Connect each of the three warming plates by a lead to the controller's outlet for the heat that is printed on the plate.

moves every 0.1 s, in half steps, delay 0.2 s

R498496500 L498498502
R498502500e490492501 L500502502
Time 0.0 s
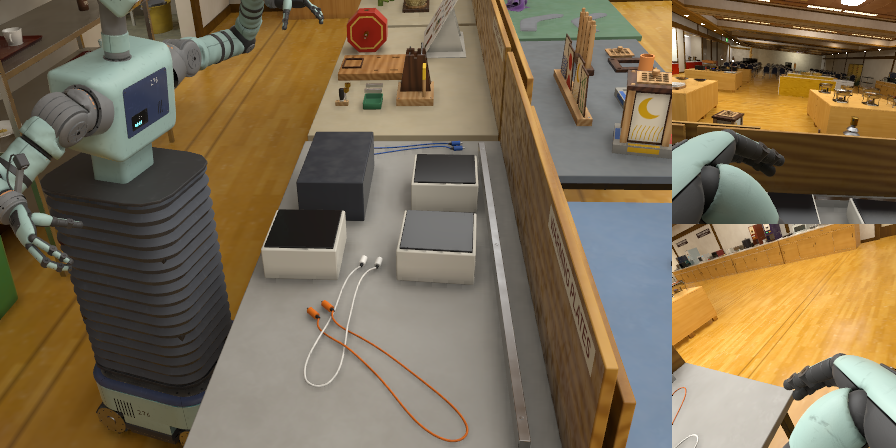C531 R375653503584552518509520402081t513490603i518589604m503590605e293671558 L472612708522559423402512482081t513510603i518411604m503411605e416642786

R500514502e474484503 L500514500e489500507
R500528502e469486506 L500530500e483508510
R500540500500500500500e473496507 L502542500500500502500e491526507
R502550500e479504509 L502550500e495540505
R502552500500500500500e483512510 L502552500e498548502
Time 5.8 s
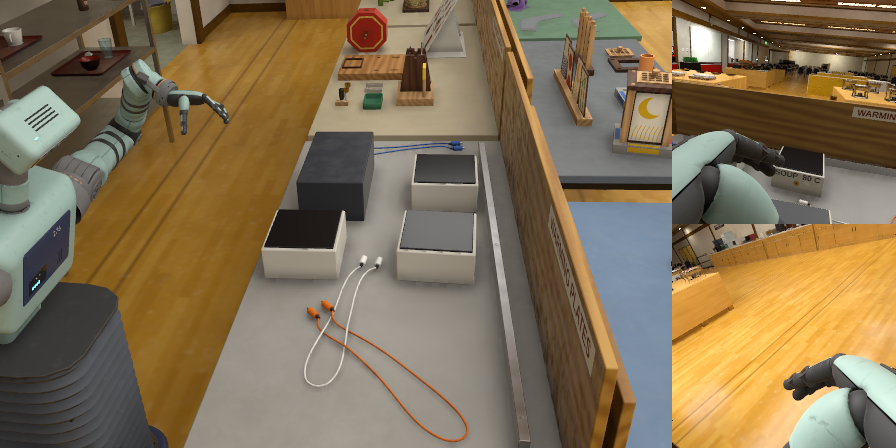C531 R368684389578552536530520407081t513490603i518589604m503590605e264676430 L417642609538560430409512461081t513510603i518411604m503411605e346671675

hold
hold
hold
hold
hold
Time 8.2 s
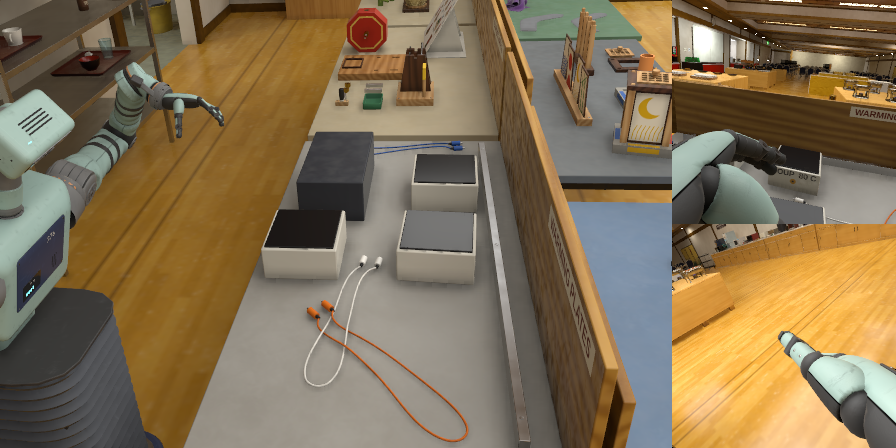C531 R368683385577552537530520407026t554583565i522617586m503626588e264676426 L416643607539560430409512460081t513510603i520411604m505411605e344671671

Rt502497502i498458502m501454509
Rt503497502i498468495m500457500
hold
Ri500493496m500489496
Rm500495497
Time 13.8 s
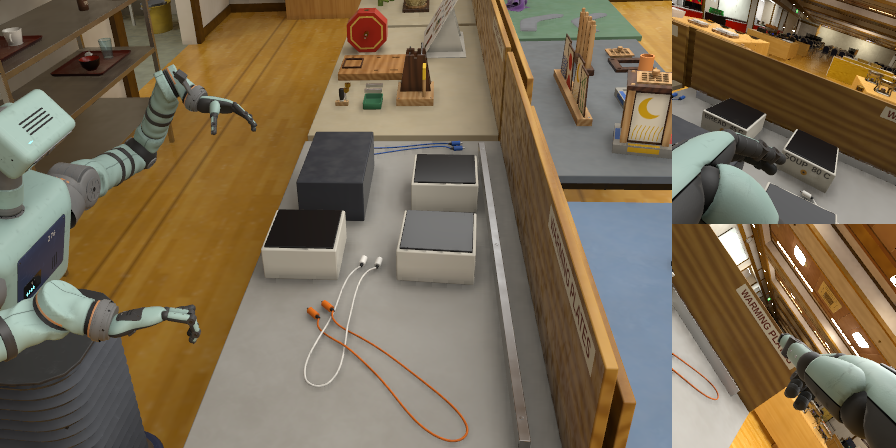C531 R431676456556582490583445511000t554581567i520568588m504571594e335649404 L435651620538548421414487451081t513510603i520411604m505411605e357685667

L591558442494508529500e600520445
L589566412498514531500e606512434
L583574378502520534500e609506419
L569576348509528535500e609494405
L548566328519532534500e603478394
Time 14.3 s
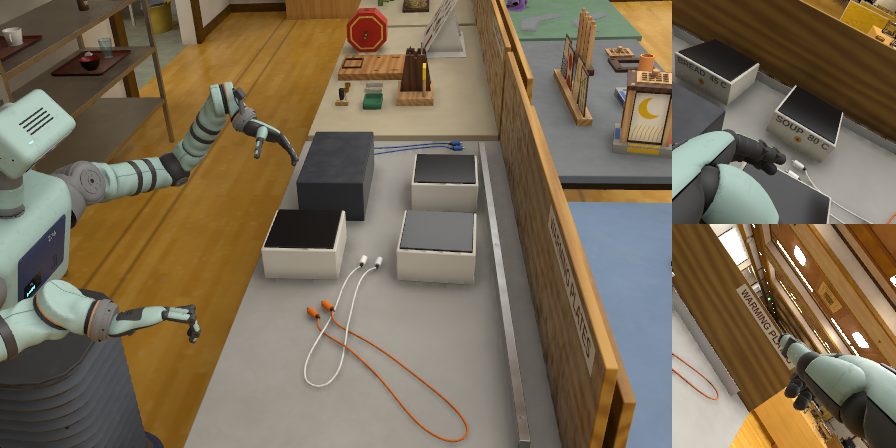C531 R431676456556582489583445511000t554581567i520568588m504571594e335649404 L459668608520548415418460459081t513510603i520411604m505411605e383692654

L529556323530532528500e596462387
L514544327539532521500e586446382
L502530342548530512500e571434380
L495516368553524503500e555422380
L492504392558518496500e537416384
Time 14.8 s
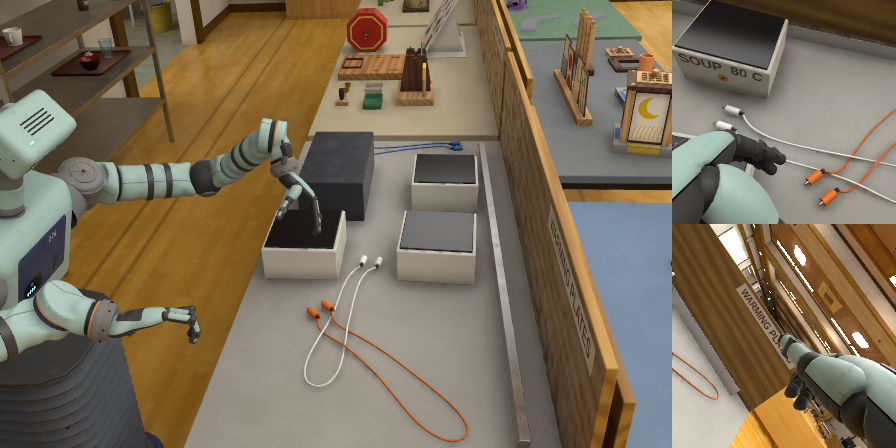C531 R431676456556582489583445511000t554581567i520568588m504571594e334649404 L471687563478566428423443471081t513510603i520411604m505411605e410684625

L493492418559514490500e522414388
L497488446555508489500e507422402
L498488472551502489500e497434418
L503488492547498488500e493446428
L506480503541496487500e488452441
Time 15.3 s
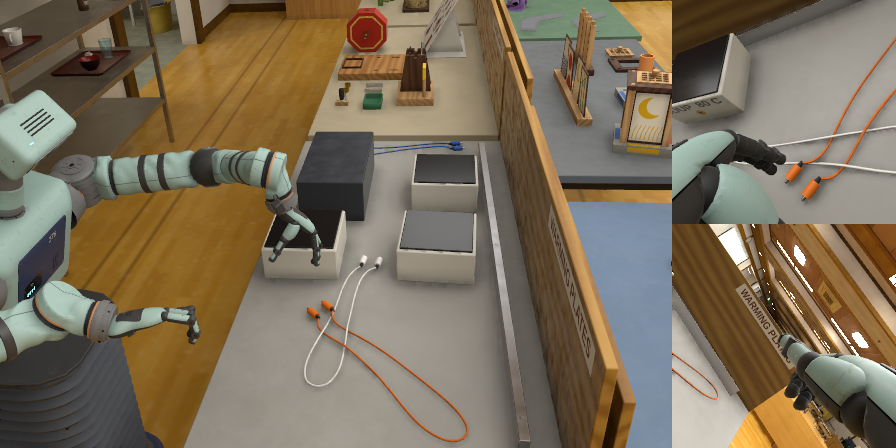C531 R431676456556582490583445511000t554581567i520568588m504571594e334649404 L470690537472593476417464458081t513510603i520411604m505411605e419661595

L507470509536494485500e487458445
L505466509530492486500e486466451
L505466509524494487500e487474459
L503470510517496490500e490482471
L501476510511496493500e491488481
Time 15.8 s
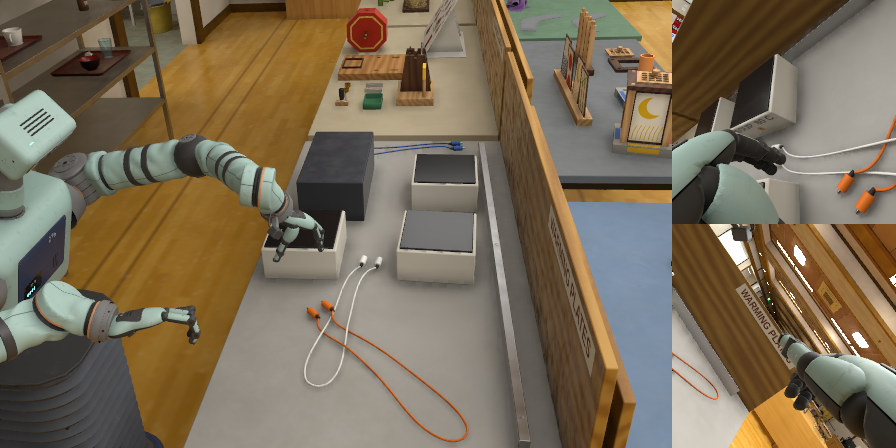C531 R431676456556582490583445511000t554581567i520568588m504571594e334649404 L473684538483598512417493445081t513510603i520411604m505411605e415647580

L499486508507498495500
hold
hold
hold
hold
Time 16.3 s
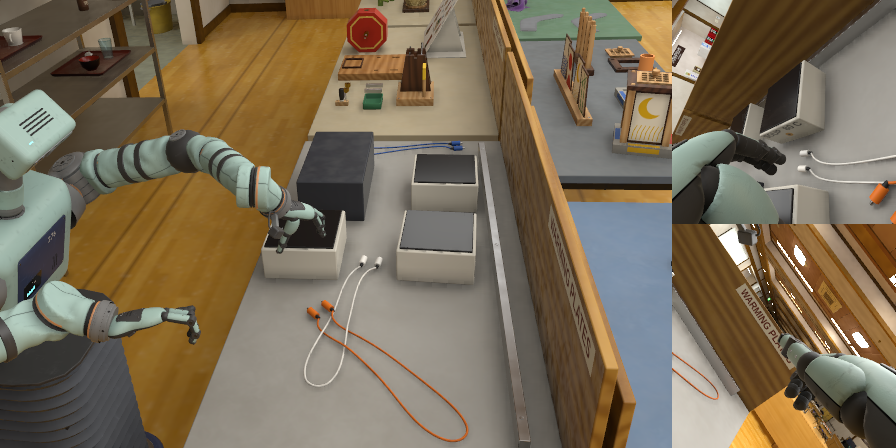C531 R431676456556582490583445511000t554581567i520568588m504571594e334649404 L474679539489597522418504443081t513510603i520411604m505411605e414643576

hold
L495494505
hold
L495496505
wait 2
L496506502t500499500i500504501m500502500
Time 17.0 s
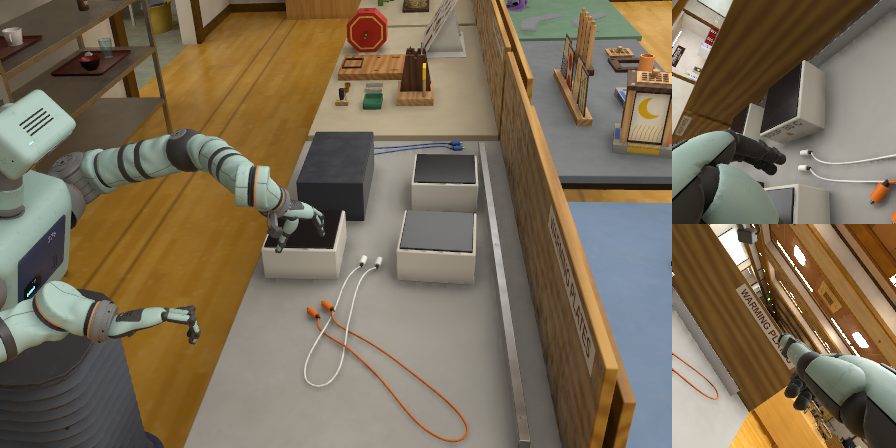C531 R431676456556582490583445511000t554581567i520568588m504571594e334649404 L474679540489597522418504443081t513510603i520411604m505411605e414642577

L496520502t500493501i500510501m500507500
L498536502t500488501i500514501m500512500
L498550502t500485501i500512500m500512500
L496560502t500488500i500511500m500512500
L496562502t500488500i500511500m500512500
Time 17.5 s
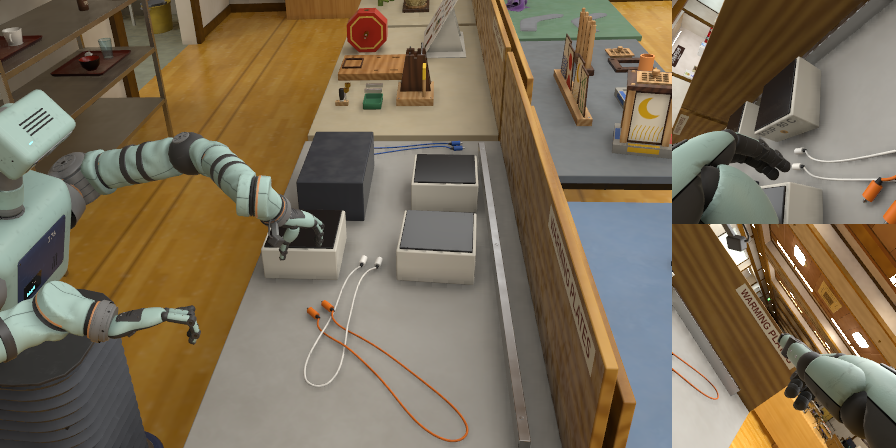C531 R431676456556582490583445511000t554581567i520568588m504571594e334649404 L474686540489597522418504443068t513501605i520423606m505420605e414645578

L496562502t500488500i500511500m500512500
L496558502t500489500i500505500m500512500
L496540502t500496500i500505500m500505500
L498524502t500497500m500504500
L496510502t500497499i500504499m500503499
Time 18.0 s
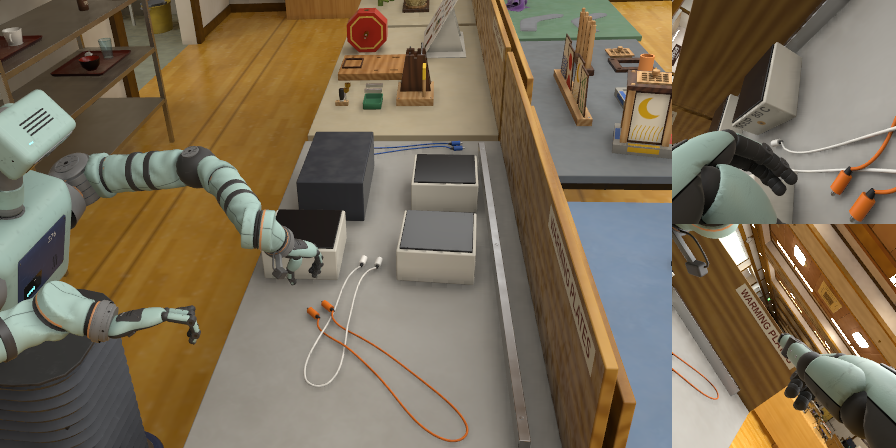C531 R431676456556582490583445511000t554581567i520568588m504571594e334649404 L474703540489597522418504443034t513484605i520437606m505438605e417654579

L496500502t501480495i499511498m500511497
Lt500497500i500502500m500501500
Lt500503501i500498501
hold
hold
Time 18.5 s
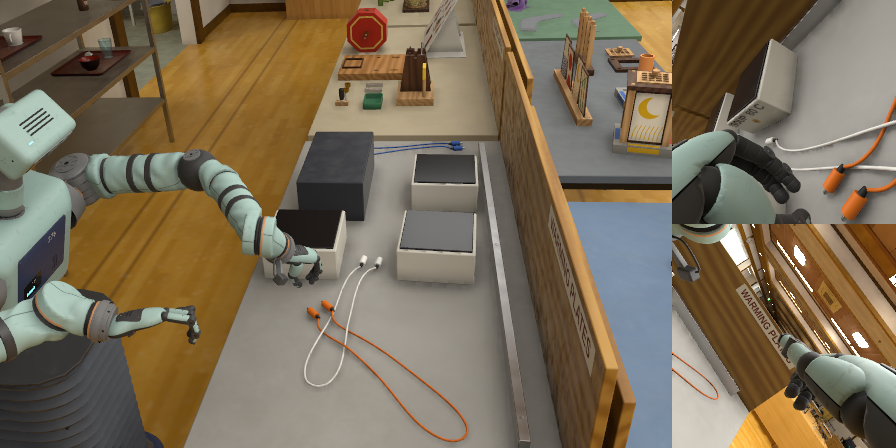C531 R431676456556582490583445511000t554581567i520568588m504571594e334649404 L474705540489597522418504443017t513474603i519445605m505444604e417656579

L498496502
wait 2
L501510504500498500500
L503526506
L507544509500496500500
L510558513498494500500
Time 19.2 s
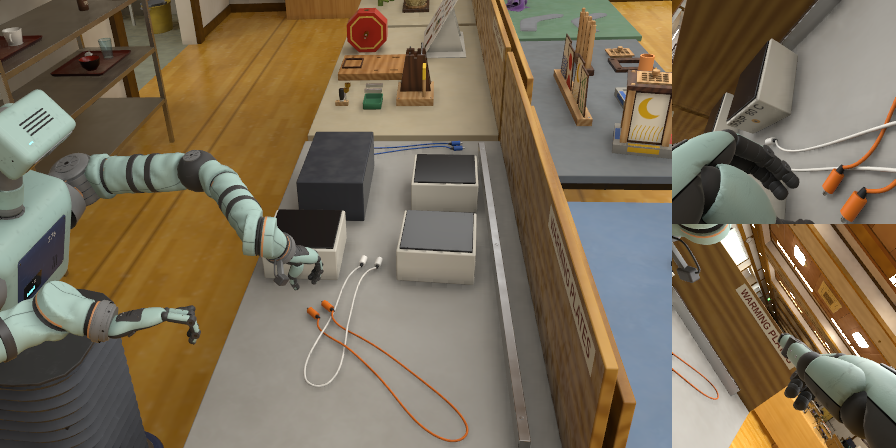C531 R431676456556582490583445511000t554581567i520568588m504571594e334649404 L474706540489597522418504442027t513481605i520441606m505441605e417656579

L507558511
L505552509500496498500
L503544508
L499536504
L499524504
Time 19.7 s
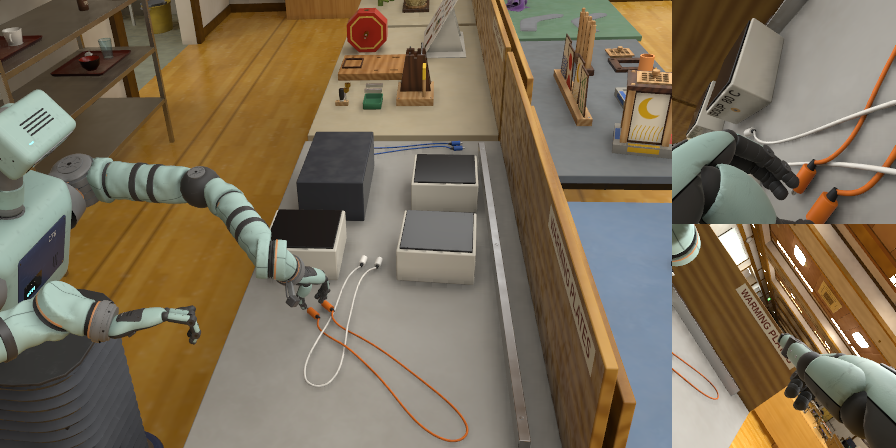C531 R431676456556582490583445511000t554581567i520568588m504571594e334649404 L477721542488597521421503439027t513481605i520441606m505441605e417666577

L496516502
L496508502
L496502502
L496500502
Li501499499
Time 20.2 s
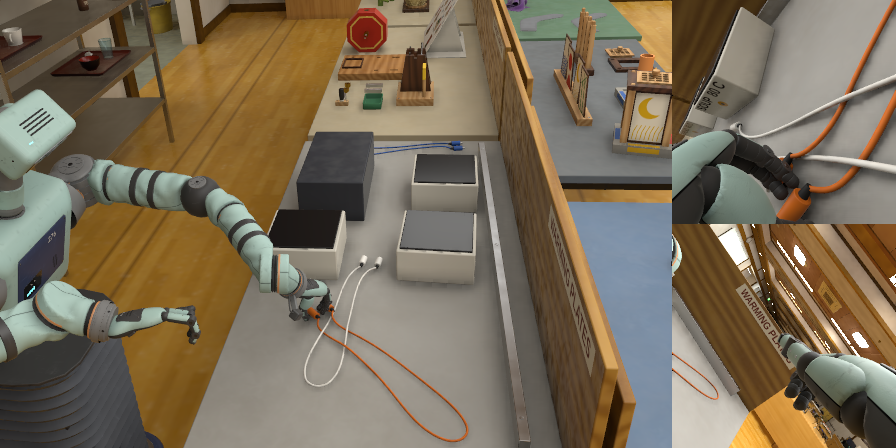C531 R431676456556582490583445511000t554581567i520568588m504571594e334649404 L477729542488597521421504439027t513481605i520441606m505441605e417670576

hold
hold
Li500499500
Lt500497500i500501500m500502500
Lt500495500i500503501m500505500
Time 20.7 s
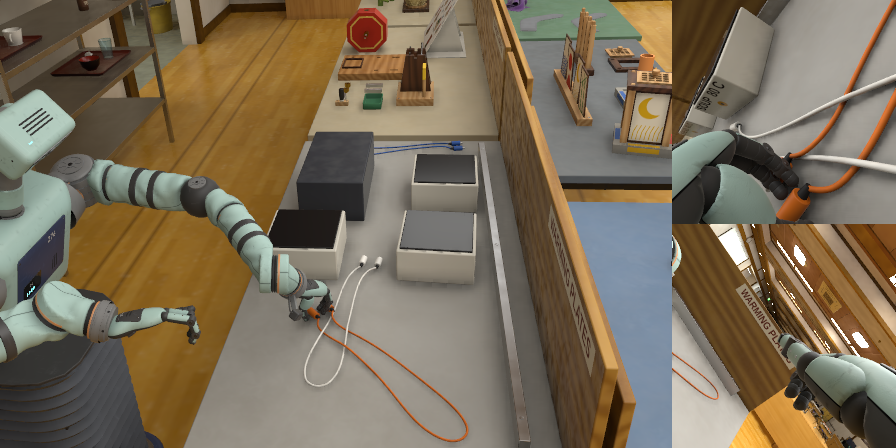C531 R431676456556582490583445511000t554581567i520568588m504571594e335649404 L477729542488597521421504439027t513480604i520440605m505441605e417670576

hold
Lt500495500i500504500m500505500
Lt500496500i500506500m500505500
Lt500496500m500505500
Lt500496500i499506500m500505500
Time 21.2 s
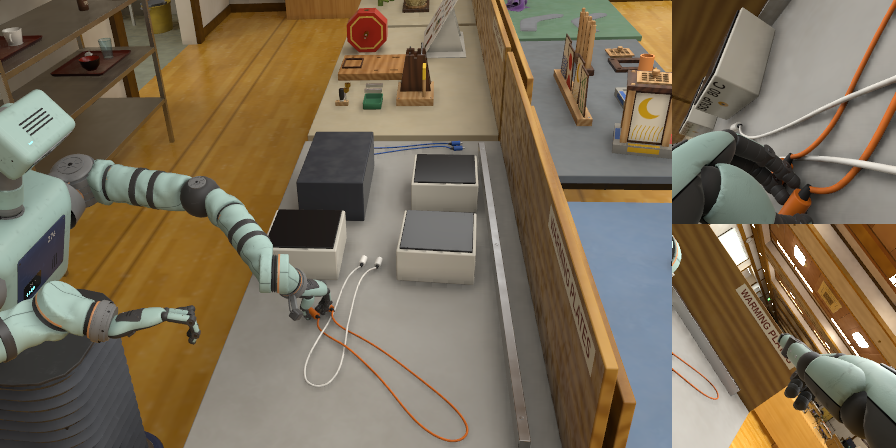C531 R431676456556582490583445511000t554581567i520568588m504571594e335649404 L477728542488597521421504439018t513475604i520442606m505447605e417670576

Lt500501500i499507500m500499500
Li500507499m500499499
Li500508499
hold
Lt501488497i499505498m500505499
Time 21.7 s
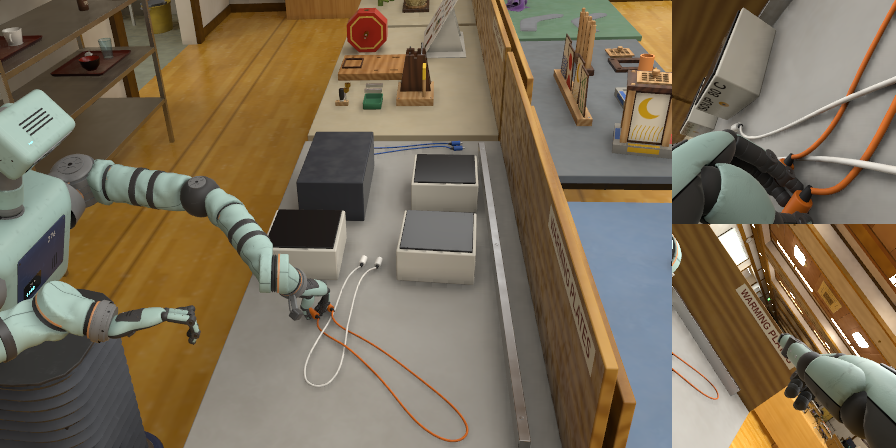C531 R431676456556582490583445511000t554581567i520568588m504571594e335649404 L477728542489597521421504439015t513475605i520449606m505448605e417670576

Lt502478492i498509496m499509496
Lt503472489i497512495m499512495
L496498501t503475489i497513495
L496488502
L496476502t504476490i498514494
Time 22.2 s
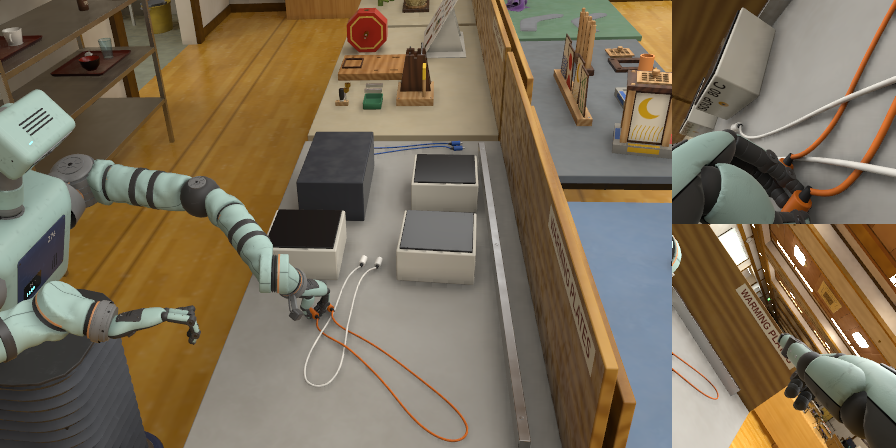C531 R431676456556582490583445511000t554581567i520568588m504571594e334649404 L477728542488597521421504439010t512472604i520450606m505450605e417670576

L496460502t503483494i499511496m500508497
L496452502t503484494
L496458502t502483494i498510496
L496468502
L496482502
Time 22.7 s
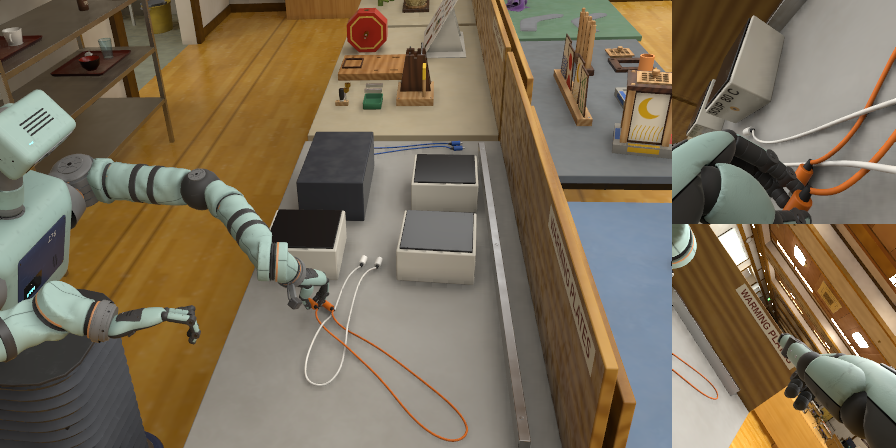C531 R431676456556582490582445511000t554581567i520568588m504571594e334649404 L477720542488597521421504439010t513473604i521450606m505450605e417666577

hold
hold
L494494499500508500500
L489490493502520500500
L482486488504530498500
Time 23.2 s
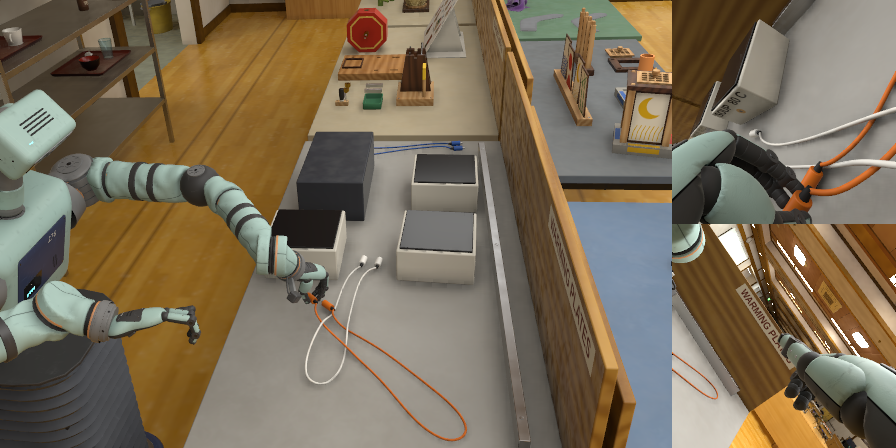C531 R431676456556582490583445511000t554581567i520568588m504571594e334649404 L477718542488597521421504439010t513473604i520450605m505450605e417664577

L478486483504540498500
L477484479504546498500
L477484479506548497500
L475484479506550497500
L473482477506552497500
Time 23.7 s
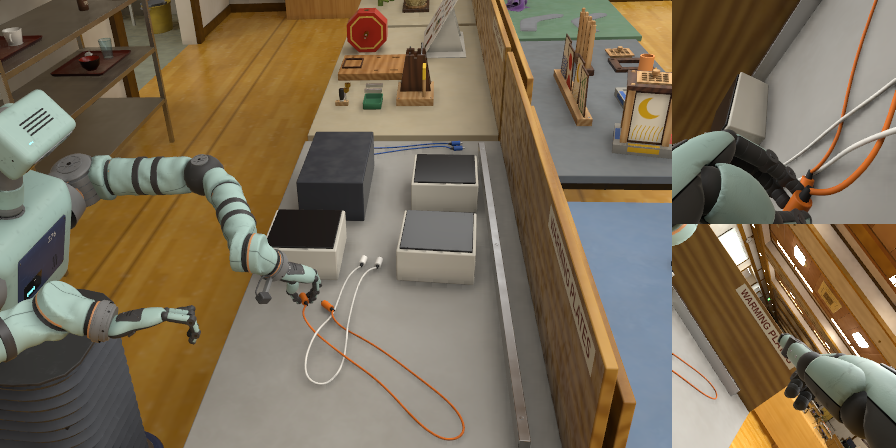C531 R431676456556582490583445511000t554581567i520568588m504571594e334649404 L473714537499596528405507471010t513473604i520450605m505450605e418661585

L473482477503554496500
L473484477503554496500e500496534
L475484479503550496500t502480492i498511496m500509495
L475486479501548496500t503478491i498512496m500510495
L475486479501548494500t502479492i498511496m500509496
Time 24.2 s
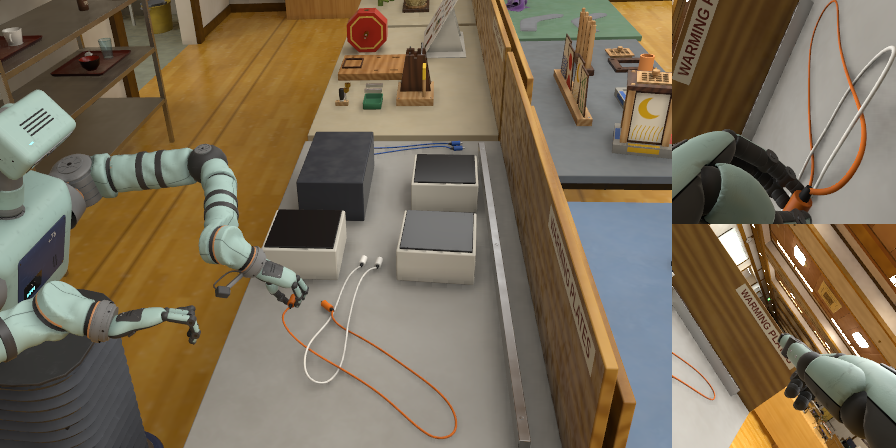C531 R431676456556582490583445511000t554581567i520568588m504571594e334649404 L467711530518594528403512522010t513473604i520450605m505450605e419660595

L475488481501548494500t502481493i498510496m499508496
L473488479499552494500t502479492i497511496m499509496
L473488479499554494500t503476490i497512495m499510495
L473486479499554494500t503475490i497513495
L473488479497554494500e494502529
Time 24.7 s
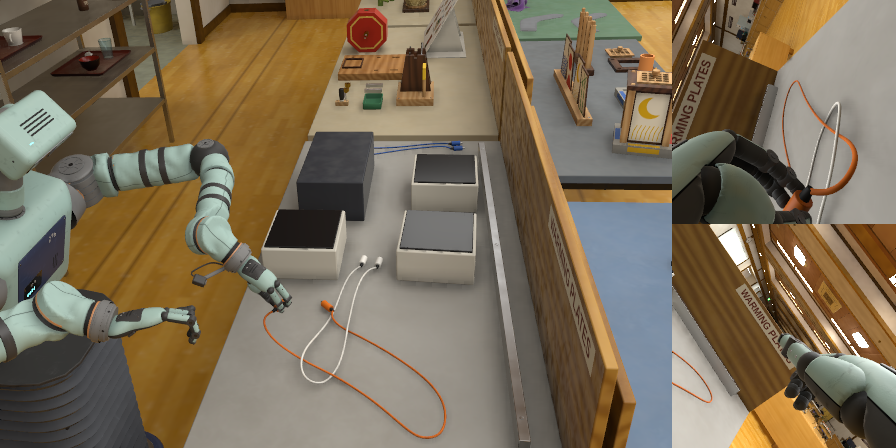C531 R431676456556582490583445511000t554581567i520568588m504571594e334649404 L460708523535592517425517564010t513473604i520451606m506450605e418661604

L475486479497550494500m499511495
L477486481497548494500
L477488481495550495500
L480486482495550495500
L477486481496552497500
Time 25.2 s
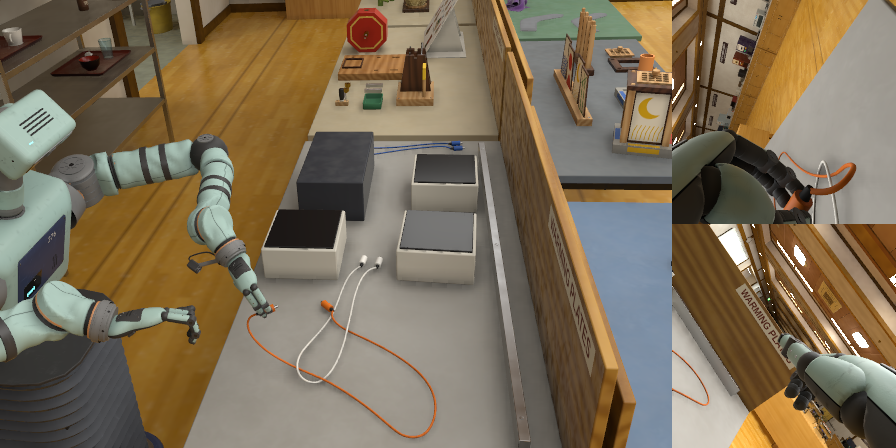C531 R431676456556582490583445511000t554581567i520568588m504571594e334649404 L454705516544590496466521591010t513472604i520450606m506450605e416661612

L475484477496552497500
L472480473496548497500
L472480471496540497500
L475482475496524497500t503479491i498512495m498510495
L482488484498510498500t502483494i498510496m498508496
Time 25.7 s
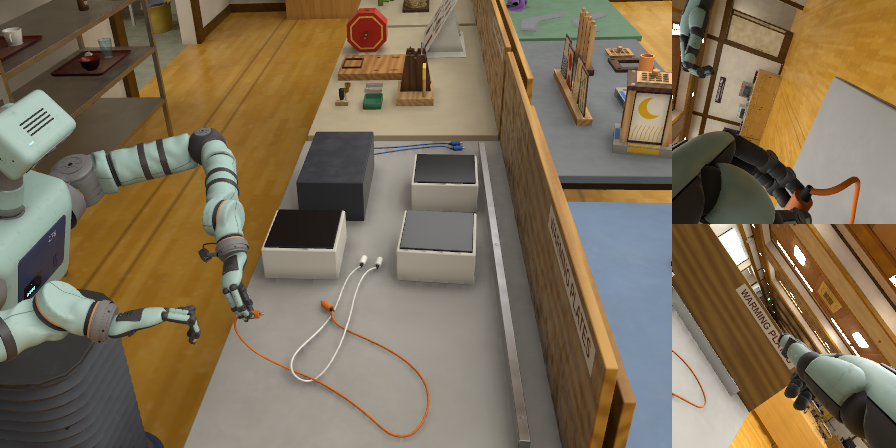C531 R431676456556582490583445511000t554581567i520568588m504571594e334649404 L448701509540587472512526596010t513472604i520450606m506450605e415657614

L489494493500504500500
L494496499
hold
hold
hold
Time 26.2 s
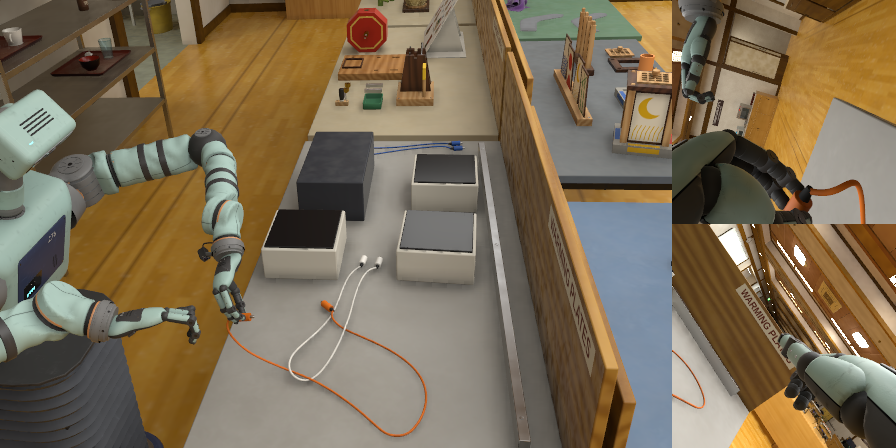C531 R431676456556582490583445511000t554581567i520568588m504571594e334649404 L445699505538587468519527594010t513473604i520451605m504451604e416657611

B499506500
B498516500
B497528500
B496539500
B495548500
B494554500
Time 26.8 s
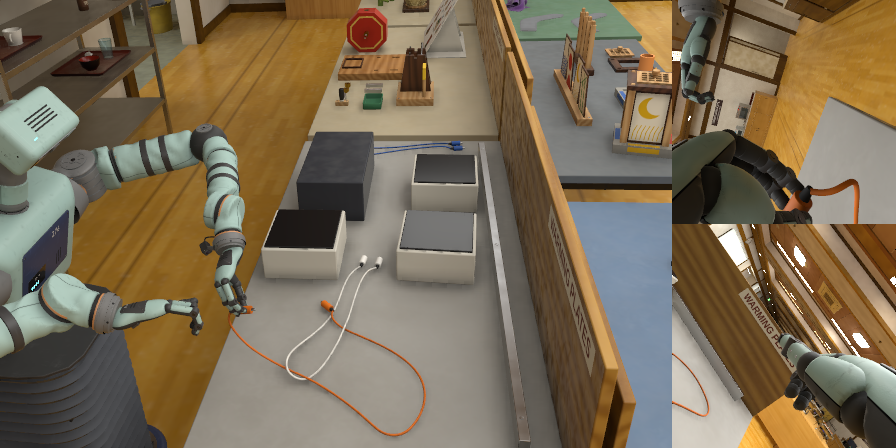C531 R431677464556582490582445511000t554581567i520568588m504571594e335649411 L445699513538587468519526595010t513473604i520451605m504451604e416657618

B493559501
B493563501
B493564500
B493562500
B494559500
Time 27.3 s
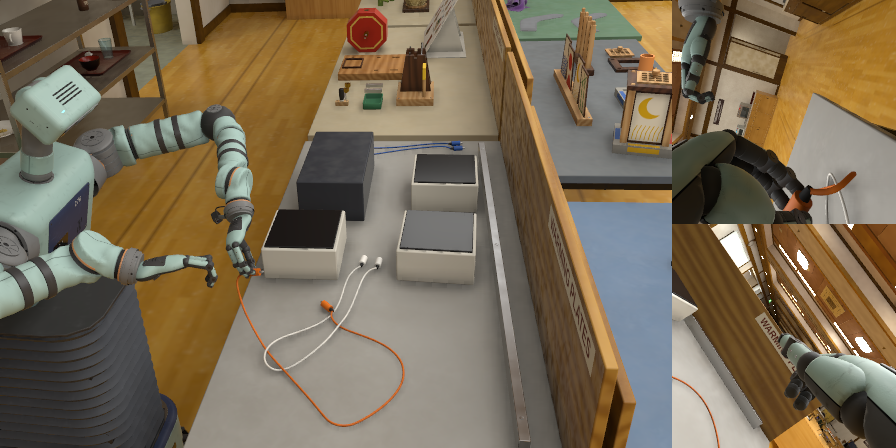C531 R431676497556582490582445511000t554581567i520568588m504571594e335649441 L446699546538587468519526594010t513473604i520451605m504451604e417657649

B494554500
B495546501
B496537501
B497526500
B498515500
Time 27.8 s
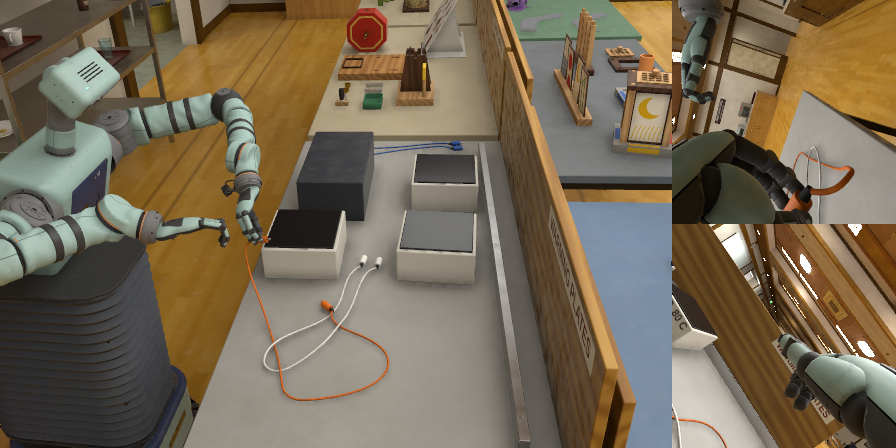C531 R432676528556582489583445511000t554581567i520568588m504571594e336649473 L446699577538587468519527594010t513473604i520451605m504451604e417657680

hold
hold
hold
hold
hold
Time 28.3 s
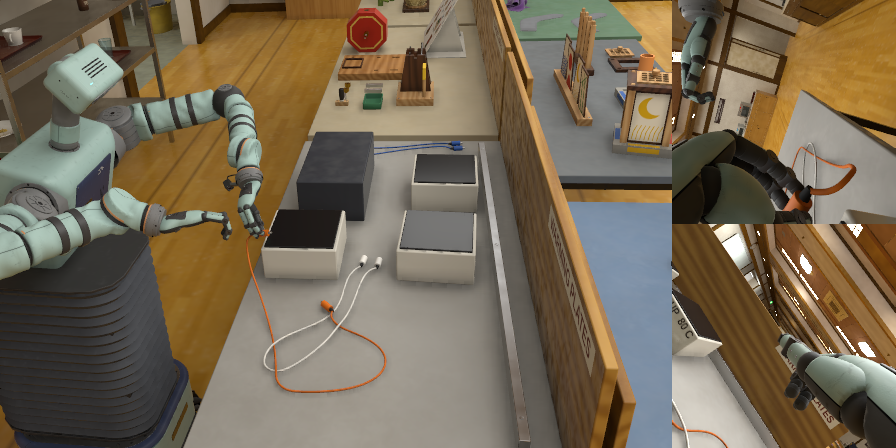C531 R432677532556582490583445511000t554581567i520568588m504571594e336649480 L446699582538587468519526595010t513473604i520451605m504451604e417657688

hold
hold
hold
R508502513502500502500 L491500509502500502500
R522506527504502503500 L481506523506498503500
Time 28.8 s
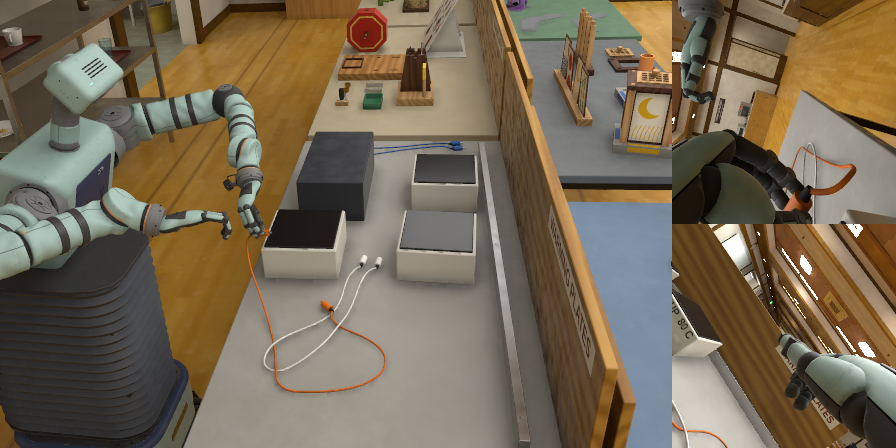C531 R432676533556582490583445511000t554581567i520568588m504571594e336649480 L446699582538587468519527594010t513473604i520451605m504451604e417657688

R538512548509504507500 L471512538511498505500
R550516564513504508500 L462516547513498506500t501481492
R558520573513504510500 L456518554515496508500t501478492i498511496m500509496
R560522577513504510500 L453520558517496508500t502476490i497513495m500510495
R560522577513504508500 L451522561519496508500t503475490
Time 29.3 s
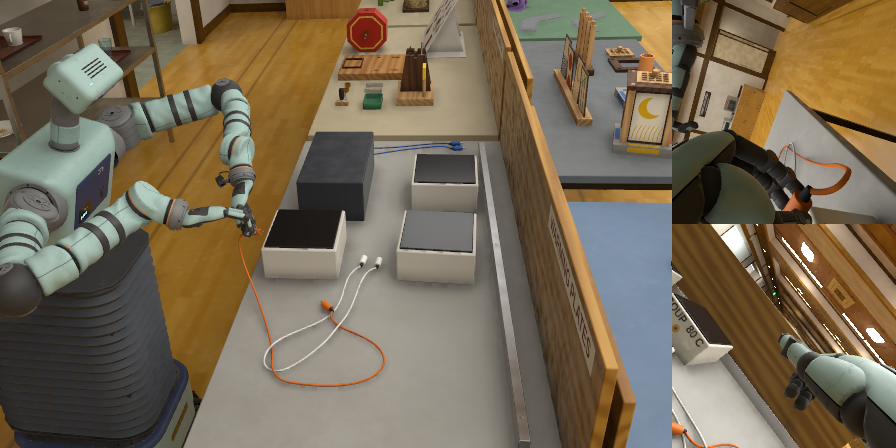C531 R442681544551586495586449504000t554581567i520568588m504571594e354661482 L439703591535591476516519597010t512473604i520451605m504450604e415655693

R560522577515504508500e589534563 L453524558519496510500
R560520575515504508500 L466524547517498510500
R562520573515504508500 L482524535515498508500
R562524573517504508500 L502524516511498505500
R562524573517504508500 L515522504506500503500t501482493i499510496m500507496
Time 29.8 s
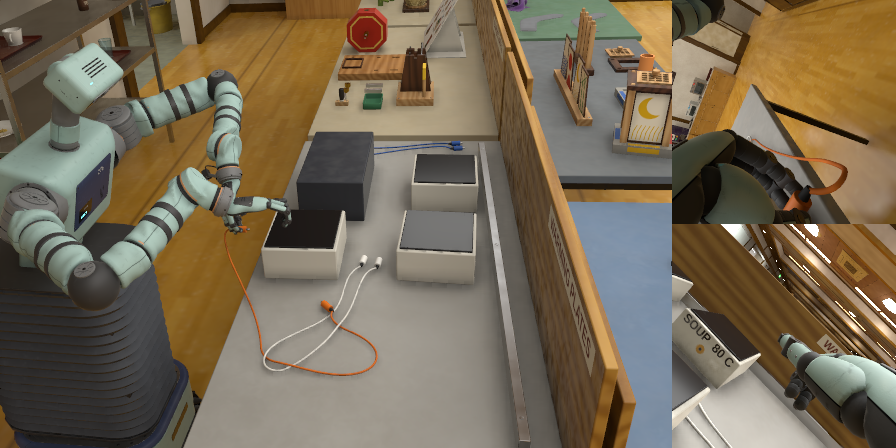C531 R459687565542591506591458495000t554581567i520568588m504571594e381673498 L429710606528596492512504599010t512473604i519450606m505450604e411651702

R561522571515504508500 L514516498t501483494
R561520571515504508500 L508508499m500507497
R562520573517504508500
R559522571517506506500
R554522564515504504500e526502579
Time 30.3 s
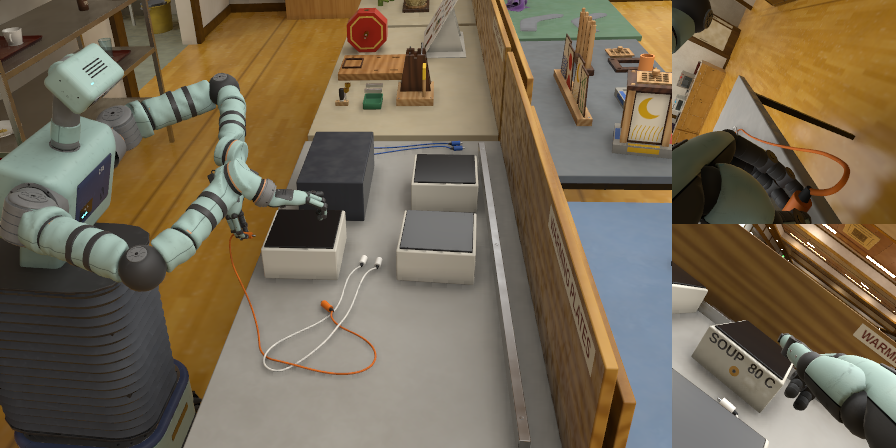C531 R477695586533593518594469486000t554581567i520568588m504571594e396678520 L432715607526596497512500599010t512473604i519450605m505450604e412653701

R547522552510502503500e521498570
R532526532506502501500e511506551
R518530514504502499500e504514528
R506524503
R500516498
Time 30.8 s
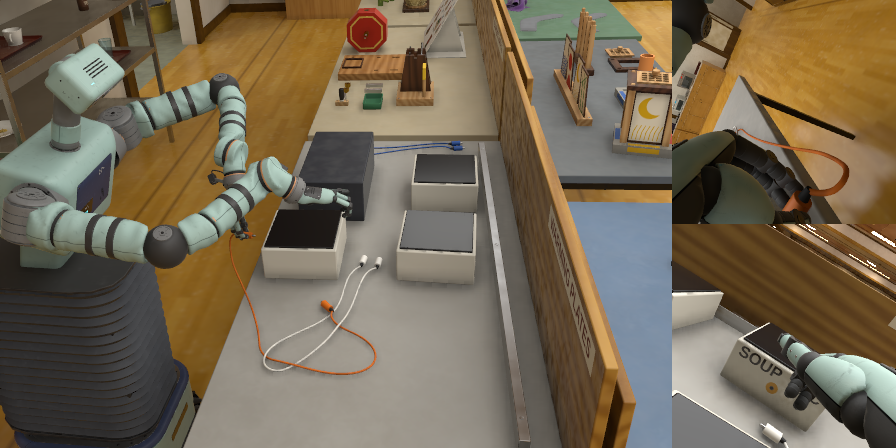C531 R489703601528592525595476481000t554581567i520568588m504571594e403679540 L432715607527596496512500599010t512473604i519450605m505450604e412653701

R498506496
hold
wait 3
L498498498
R498496496 L498498496
L498498496
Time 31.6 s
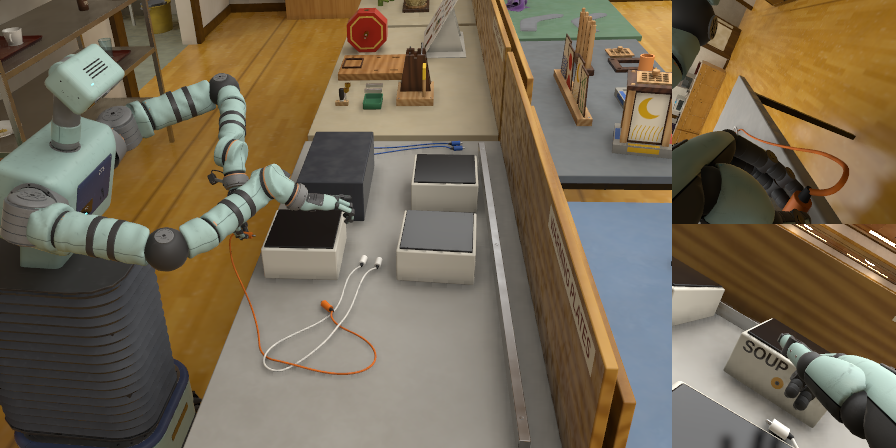C531 R490706602529592526595476480000t554581567i520568588m504571594e403682541 L432715607527596496512500599010t512473604i520450605m505450604e412653701

hold
hold
R496506502 L504502498t502480493m500509496
R496516502500498498500 L510508497500498498500t503479491i498511496
R498524502 L518512498m500510495
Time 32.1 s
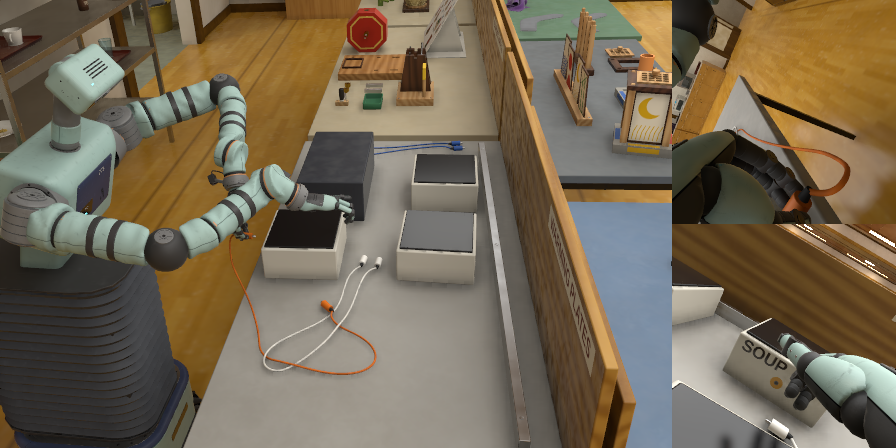C531 R490707601529592526595475480000t554581567i520568588m504571594e403682540 L432715607527596496512500599010t512473604i520450605m505450604e412654700

R498528502500498500500 L522514497499500496500
R496528501 L520514495501500496500
R494522501 L516510496m498509496
R494516501 L514504496t502479492e505504489
R496510501 L510500499e503502492
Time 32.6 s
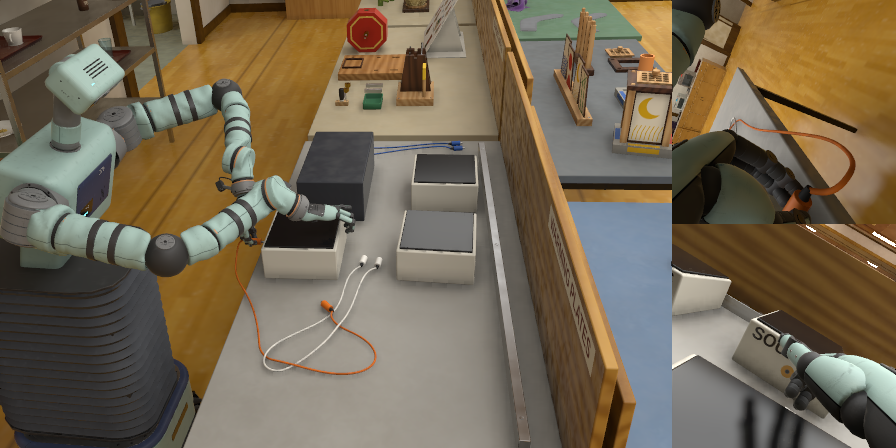C531 R490714602529592526595475482000t554581567i520568588m504571594e402685541 L438720606529596497511500599010t512473604i519450606m506450604e414657699

R496502499 L508498499e503504494
R496498499 L508498499
L506496497
L504496498
Lt503478491i499512496m500511495
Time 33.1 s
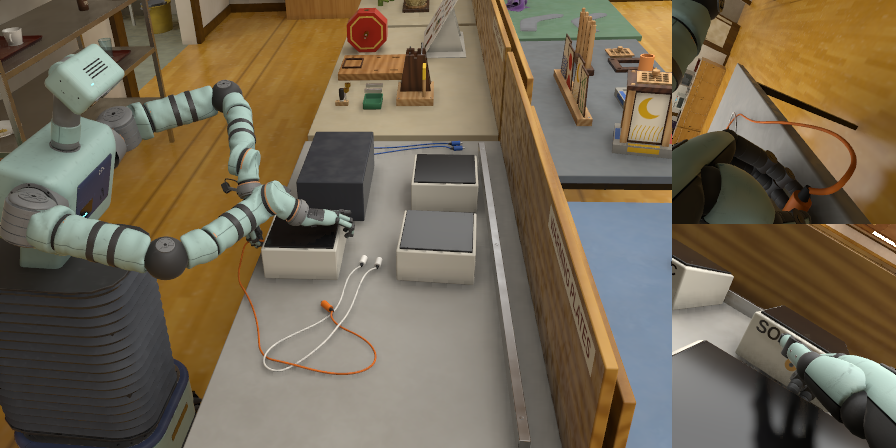C531 R489717602529592526595475482000t554581567i520568588m504571594e402687541 L441720605529596497511500599010t512472604i519450606m505450604e414657697

Lt503475489i498514495m500512494
R498498500 Lt503472487i498515494m500513493
Lt502479491i498512495m499510495
Lt502476490i498513495m499511495
Lt502478491i498512495m499510495
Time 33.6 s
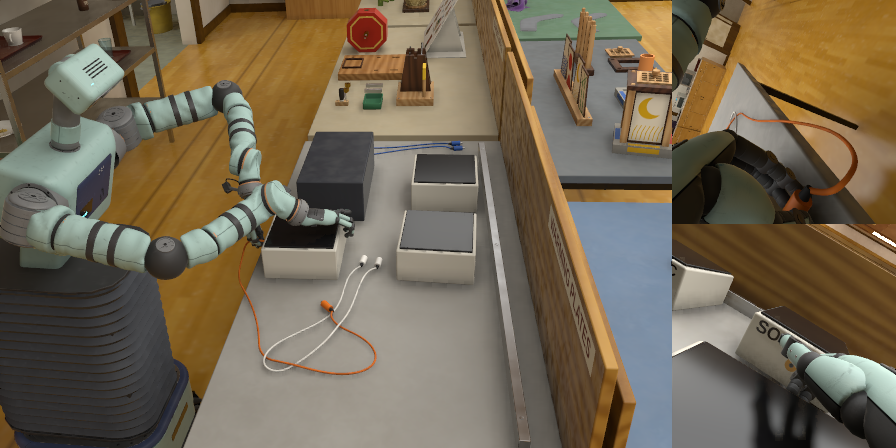C531 R489717602529592526595475482000t554581567i520568588m504571594e402687541 L442720605529596497511500599009t512472604i520451606m506450604e414657697

R494496499 L500498500500500498500t504467483i497517492m499515492
R490496499 Lt505465480i497519491m498517491
R486496500 L502498500500502500500t504468484i497516493m497514493
R486498500 L508498499500508500500t505465480i498519491m497516491
R488498502 L514498498500512500500t506462477i498521490m498519489
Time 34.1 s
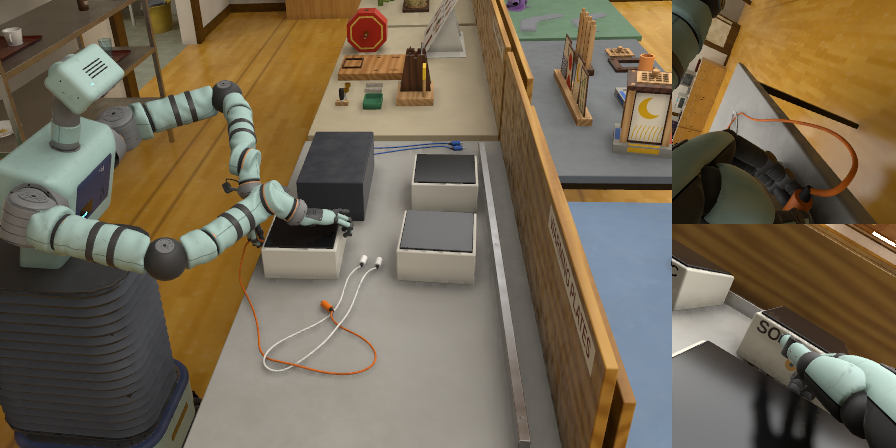C531 R488717602529592526595475482000t554581567i520568588m504571594e401687540 L442720605529596497511500599009t512472604i517451605m506450604e414657697

R488498502 L516498500500512500500t506461475i496522489m500520488
R488498502i499495499 L518498502500512498500t504462476i497524488
R488498502i499493498 L514498500500508498500i495524488
Ri499492498m500497499 L512498500500504498500
Ri499490497 Lt502462475i494524488m498518489
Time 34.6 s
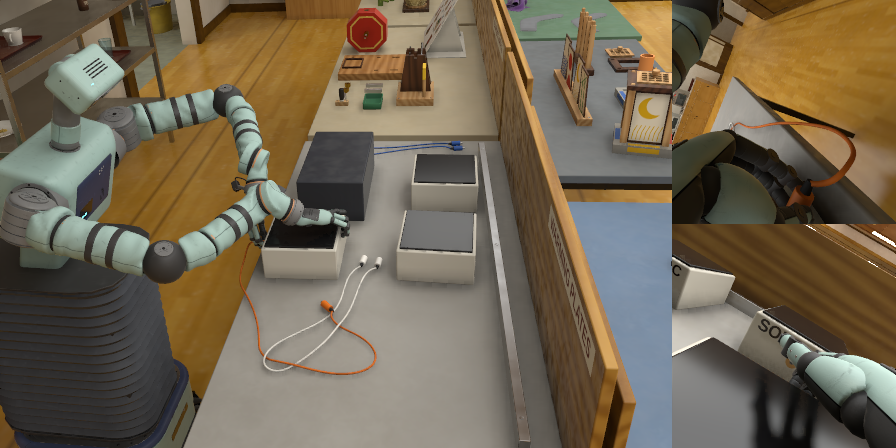C531 R486717602529592526595475482000t554581567i520574589m504573594e401688539 L444720605528596493522500598008t517471603i522449606m505451604e415660697

R498498500i499488497m500495499 L506498501500496498500
R510498499i499487497m500494499 L500498502500490500500
R512496498i500487497m500495499 L496498501500490500500
R506496497m500499500 L496498501
Ri500494498m500501500 Lt501478490i497513495m498510495
